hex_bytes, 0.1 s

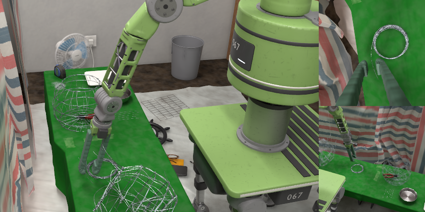R -200 1039 1255, -23 97 4, 94 21 29, 25. Camera 1111, 3 51 86, 100 -6 0

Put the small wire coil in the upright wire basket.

7F47FC81B7F28147ADD24
